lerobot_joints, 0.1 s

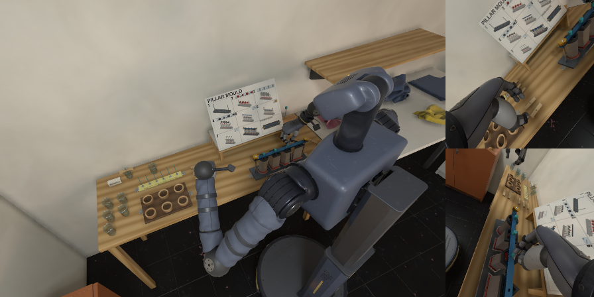R joints 22 60 -35 125 69 -61 -12, 414 -192 177, 1 1 -100, 53 85 1, 0, tips 15 41 124, 21 52 124, 4 52 124, -10 40 66, -21 40 59. L joints 4 42 3 130 54 -86 -1, 430 268 217, 0 0 -100, -87 50 0, 31, tips 16 -24 124, 24 -70 125, 7 -70 125, -10 -40 66, -22 -39 59. Torso joints 791. Base. Camera -176 536 1097, 60 -34 -72, -56 -83 -8
{"right_j1.pos": 22.1, "right_j2.pos": 60.3, "right_j3.pos": -34.9, "right_j4.pos": 125.3, "right_j5.pos": 69.3, "right_j6.pos": -61.2, "right_j7.pos": -11.8, "right_grip.pos": 0, "right_thumb_x.pos": 14.6, "right_thumb_y.pos": 41.0, "right_thumb_z.pos": 124.2, "right_index_x.pos": 21.3, "right_index_y.pos": 51.7, "right_index_z.pos": 123.8, "right_middle_x.pos": 4.1, "right_middle_y.pos": 52.5, "right_middle_z.pos": 123.8, "right_ring_x.pos": -10.0, "right_ring_y.pos": 40.1, "right_ring_z.pos": 65.9, "right_little_x.pos": -21.2, "right_little_y.pos": 39.6, "right_little_z.pos": 59.3, "left_j1.pos": 4.1, "left_j2.pos": 42.3, "left_j3.pos": 2.7, "left_j4.pos": 129.9, "left_j5.pos": 53.8, "left_j6.pos": -86.4, "left_j7.pos": -0.8, "left_grip.pos": 32, "left_thumb_x.pos": 15.8, "left_thumb_y.pos": -23.9, "left_thumb_z.pos": 123.8, "left_index_x.pos": 23.6, "left_index_y.pos": -69.6, "left_index_z.pos": 125.2, "left_middle_x.pos": 6.5, "left_middle_y.pos": -70.1, "left_middle_z.pos": 124.8, "left_ring_x.pos": -10.1, "left_ring_y.pos": -40.0, "left_ring_z.pos": 65.8, "left_little_x.pos": -21.7, "left_little_y.pos": -39.2, "left_little_z.pos": 59.2, "t1.pos": 791.4, "forward.pos": 0.0, "left.pos": 0.0, "turn_left.pos": 0.0}

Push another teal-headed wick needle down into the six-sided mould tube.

{"right_j1.pos": 22.1, "right_j2.pos": 59.9, "right_j3.pos": -35.3, "right_j4.pos": 124.2, "right_j5.pos": 69.2, "right_j6.pos": -61.3, "right_j7.pos": -12.5, "right_grip.pos": 0, "right_thumb_x.pos": 15.2, "right_thumb_y.pos": 40.6, "right_thumb_z.pos": 122.9, "right_index_x.pos": 20.2, "right_index_y.pos": 52.0, "right_index_z.pos": 124.2, "right_middle_x.pos": 3.6, "right_middle_y.pos": 50.0, "right_middle_z.pos": 123.8, "right_ring_x.pos": -10.1, "right_ring_y.pos": 40.0, "right_ring_z.pos": 65.7, "right_little_x.pos": -20.9, "right_little_y.pos": 39.6, "right_little_z.pos": 59.3, "left_j1.pos": 4.4, "left_j2.pos": 42.3, "left_j3.pos": 2.3, "left_j4.pos": 129.7, "left_j5.pos": 53.6, "left_j6.pos": -86.5, "left_j7.pos": -0.8, "left_grip.pos": 32, "left_thumb_x.pos": 15.7, "left_thumb_y.pos": -24.0, "left_thumb_z.pos": 123.8, "left_index_x.pos": 23.6, "left_index_y.pos": -69.5, "left_index_z.pos": 125.1, "left_middle_x.pos": 6.5, "left_middle_y.pos": -70.1, "left_middle_z.pos": 124.7, "left_ring_x.pos": -10.1, "left_ring_y.pos": -40.2, "left_ring_z.pos": 65.2, "left_little_x.pos": -21.5, "left_little_y.pos": -39.2, "left_little_z.pos": 59.3, "t1.pos": 791.5, "forward.pos": 0.0, "left.pos": 0.0, "turn_left.pos": 0.0}
